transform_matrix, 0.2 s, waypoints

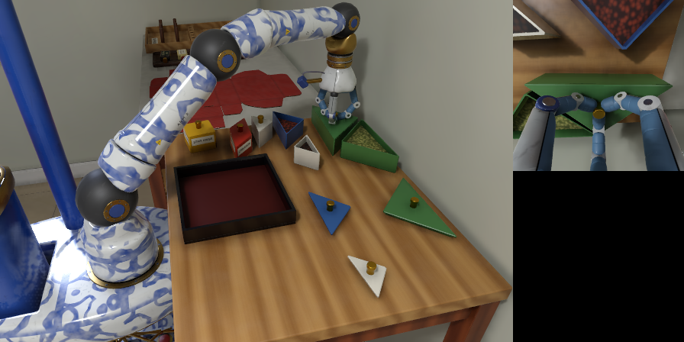R 608 208 908, 2 0 -100, 55 83 1, 8, tips 0 -11 131, 11 7 131, -10 6 131. Base. Camera 208 -649 1384, 18 81 -56, 97 -23 -2
matrix: -0.834 0.551 0.016 0.608 0.552 0.834 0.003 0.208 -0.012 0.011 -1.000 0.908; gripper: 0.008; thumb: 0.000 -0.011 0.131; index: 0.011 0.007 0.131; middle: -0.010 0.006 0.131
base: 0.000 0.000 0.000

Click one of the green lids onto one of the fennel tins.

matrix: -0.834 0.552 0.008 0.609 0.552 0.834 -0.003 0.208 -0.008 0.002 -1.000 0.894; gripper: 0.005; thumb: 0.000 0.005 0.118; index: -0.011 -0.007 0.110; middle: 0.012 -0.006 0.110
